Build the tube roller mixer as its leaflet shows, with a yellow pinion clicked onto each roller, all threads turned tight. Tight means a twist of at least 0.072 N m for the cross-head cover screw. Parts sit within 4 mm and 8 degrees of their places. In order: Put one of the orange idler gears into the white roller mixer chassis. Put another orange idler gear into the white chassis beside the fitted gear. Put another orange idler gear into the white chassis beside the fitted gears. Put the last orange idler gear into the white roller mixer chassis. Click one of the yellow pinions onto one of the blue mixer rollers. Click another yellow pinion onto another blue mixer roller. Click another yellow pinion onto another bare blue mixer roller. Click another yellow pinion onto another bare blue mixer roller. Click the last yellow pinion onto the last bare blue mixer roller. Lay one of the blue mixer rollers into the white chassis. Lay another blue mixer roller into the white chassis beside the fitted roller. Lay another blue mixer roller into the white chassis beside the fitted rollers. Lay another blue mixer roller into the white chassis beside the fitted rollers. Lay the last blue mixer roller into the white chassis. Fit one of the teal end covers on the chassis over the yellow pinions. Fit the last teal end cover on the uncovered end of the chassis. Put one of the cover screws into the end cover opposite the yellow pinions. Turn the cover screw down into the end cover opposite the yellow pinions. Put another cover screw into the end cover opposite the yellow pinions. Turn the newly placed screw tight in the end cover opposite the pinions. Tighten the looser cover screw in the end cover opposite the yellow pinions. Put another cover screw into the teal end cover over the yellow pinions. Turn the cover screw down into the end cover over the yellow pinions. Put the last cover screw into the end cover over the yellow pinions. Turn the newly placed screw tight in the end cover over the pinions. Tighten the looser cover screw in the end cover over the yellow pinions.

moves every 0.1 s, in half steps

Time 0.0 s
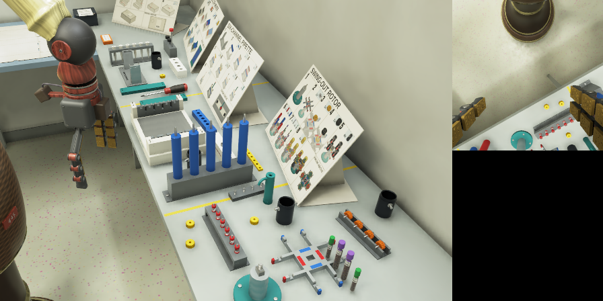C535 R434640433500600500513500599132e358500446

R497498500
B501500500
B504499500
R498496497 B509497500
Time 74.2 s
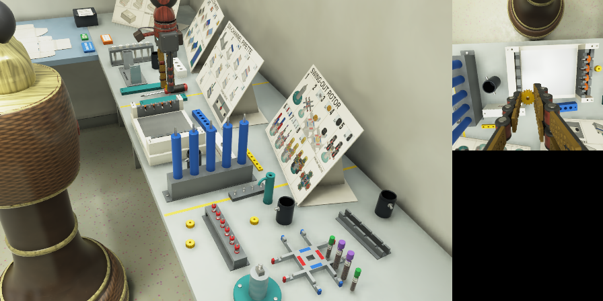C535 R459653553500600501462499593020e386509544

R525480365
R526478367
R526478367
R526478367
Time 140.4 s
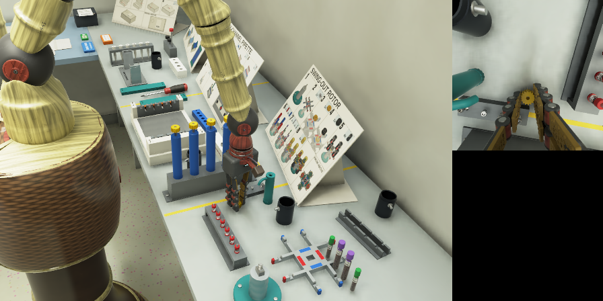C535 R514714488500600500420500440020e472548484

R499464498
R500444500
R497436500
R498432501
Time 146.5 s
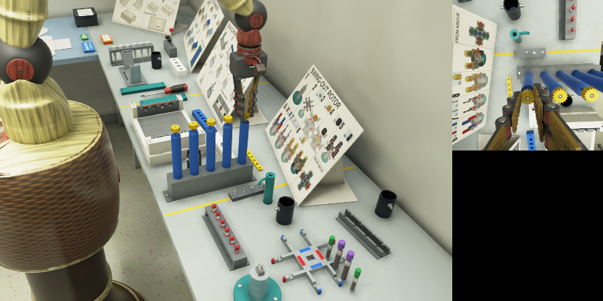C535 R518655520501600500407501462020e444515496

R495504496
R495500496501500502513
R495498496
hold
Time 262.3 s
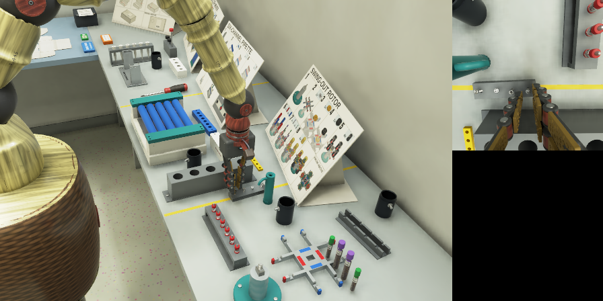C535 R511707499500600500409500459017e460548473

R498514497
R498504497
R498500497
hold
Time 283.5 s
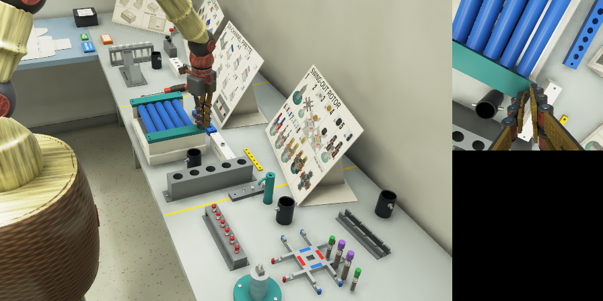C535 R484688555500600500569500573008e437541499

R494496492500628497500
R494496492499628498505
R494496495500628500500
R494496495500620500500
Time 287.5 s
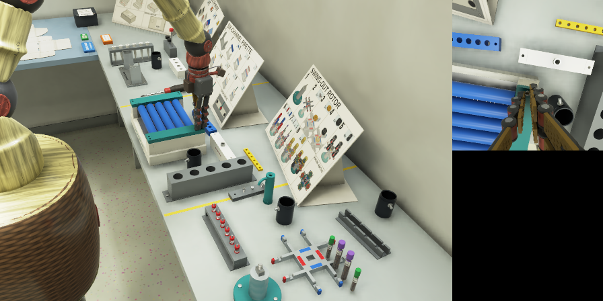C535 R482688555500600500556500417007e436541499

hold
R497496500500550500500
R496496501500598500500
R495496504500626500500
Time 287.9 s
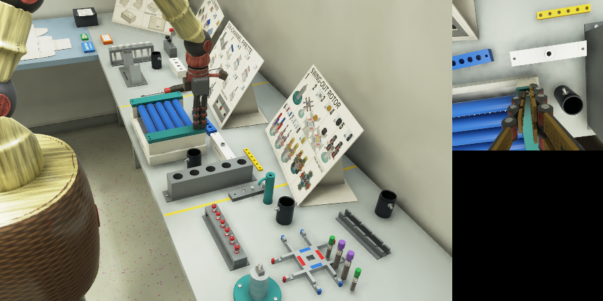C535 R481688555500600500518500402007e435541500

R498496504500628500500
R499496506500630500500
R501496504500628500500
R502496503502628499500
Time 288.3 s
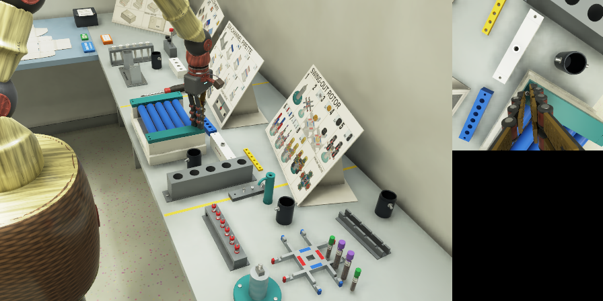C535 R482688557500600500436500424007e435541500

R504496502502628499500
R506496501500630500500
R506496501501630502500
R506496498502628499500
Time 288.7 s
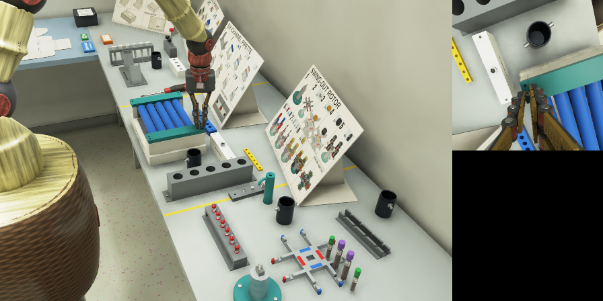C535 R483688557500600500400500502007e436542501

R506496498502628499500
R506496495502628499500
R505496494500628500500
R505496494500628500500
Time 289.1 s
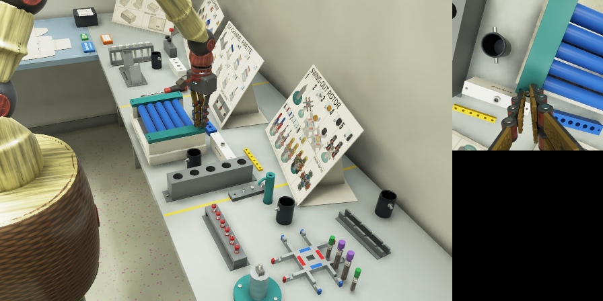C535 R484688557500600500437500578007e437542500

R504496492502628499500
R503496490502628499500
R500496490502628499500
R500496490500630500500
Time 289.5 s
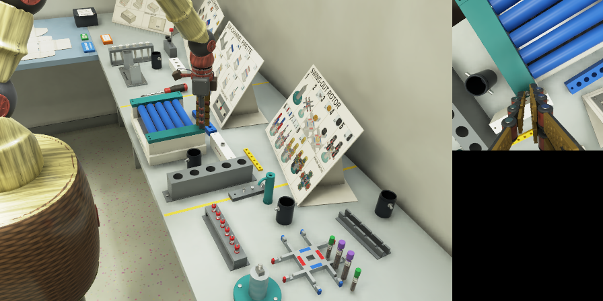C535 R484688555500600500520500598007e437542500

R497496490500630500500
R496496491500628500500
R494496492500628500500
R494496492500628500500
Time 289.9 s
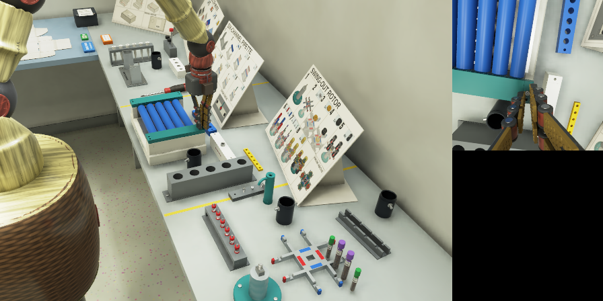C535 R484688554500600500589500546007e437541499

R492496493500628500506
R492496496500628500500
R492496496500620500500
R495496496500580500500
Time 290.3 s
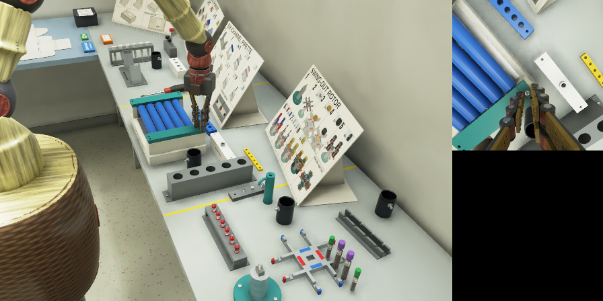C535 R482688554500600500594500465013e436541499

R496498498500534500500
hold
hold
hold
R498482497500496500500
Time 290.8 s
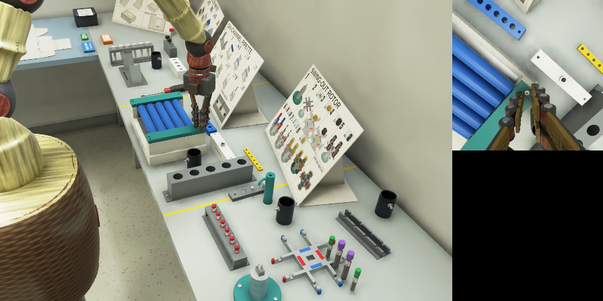C535 R482688554500600500591500459013e436541499

R498464497500490500500
R500450497502470499500
R502450493502450499500
R508462484500438500500
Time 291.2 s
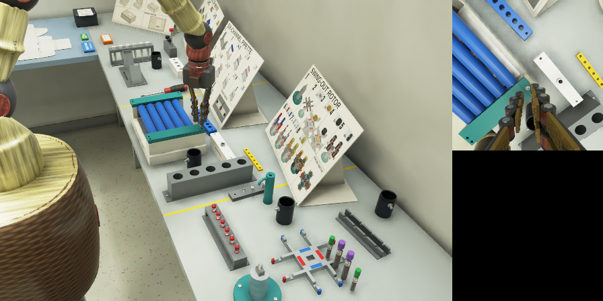C535 R482681554501600501597499476013e434536496

R513476477498432501504
R518488471498430501500
R520492470500430500500
R520492467500432500500
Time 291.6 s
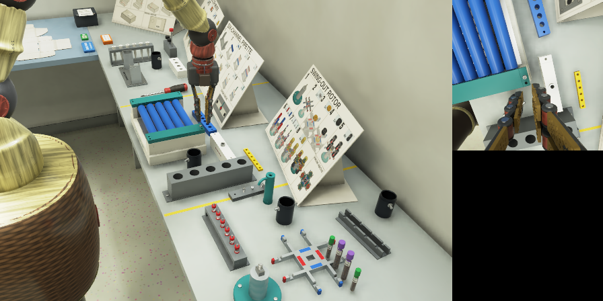C535 R486678549500600500597500523017e435534493

R519492465500432500500
R522492466500432500500
R520496464500430500500
R523498465500430500500
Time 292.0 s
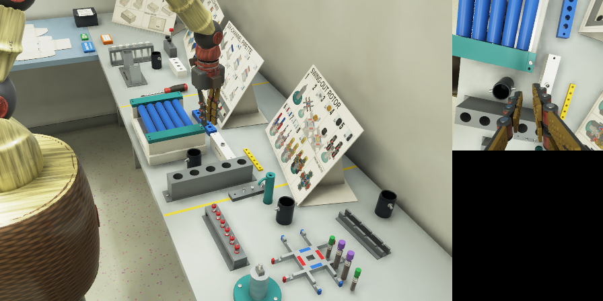C535 R490677543500600500576500565017e437533490

R522498463500430500500
R522496463499432498500
R522496463499432498500
R522496463500430500500
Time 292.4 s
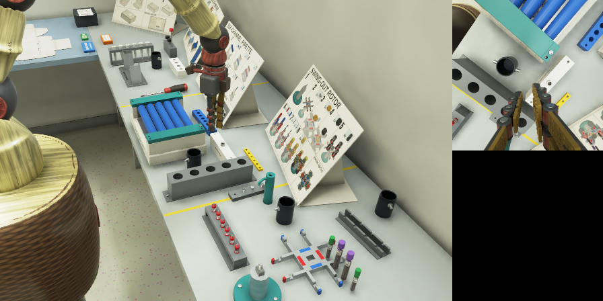C535 R495677536500600500538500593017e439532486

R522496463500430500500
R522496463500430500500
R523496465500430500500
R522496463500432500500
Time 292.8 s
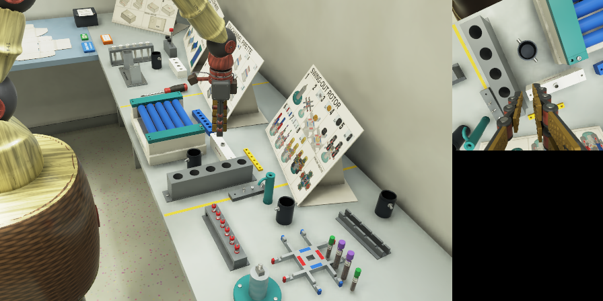C535 R499677529500600500490500599017e442532483

R522496463500432500500
R522496463499430498500
R522498463499430498500
R522498463500430500500
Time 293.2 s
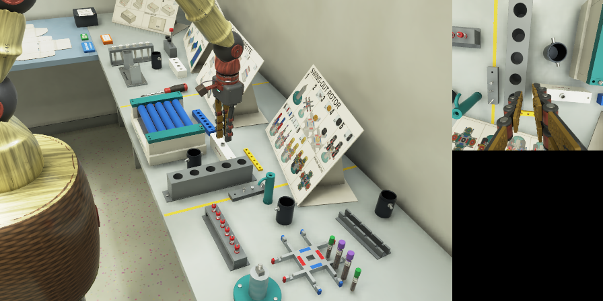C535 R504677522500600500445500584017e444531479

R522496463500432500500
R522496463500432500500
R522496463500430500500
R522500463500430500500
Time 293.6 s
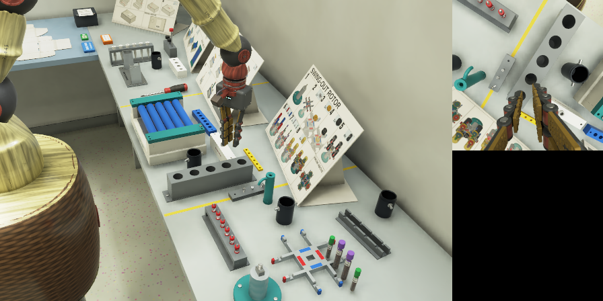C535 R509677515500600500413500549017e447532476

R523500465500430497500
R523506465499432498500
R522510463500432500500
R522522463500432500500
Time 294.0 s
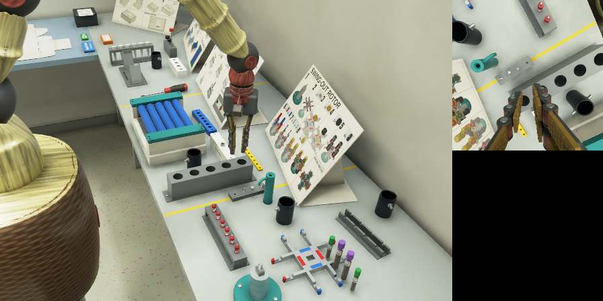C535 R514679508500600500400500504017e450533473

R520534464500432500500
R517556469499440498500
R515572476500454497500
R506578485502474499500
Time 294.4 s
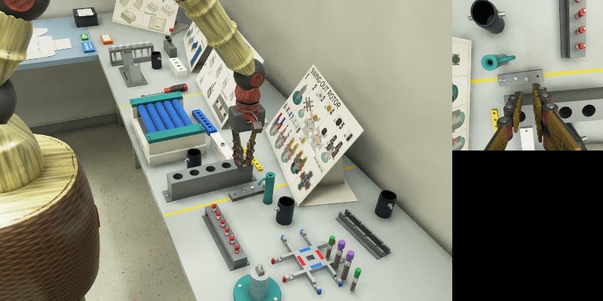C535 R517690502500600500407500464017e456540472

R502568493502488499500
R499548496
R498530497
hold
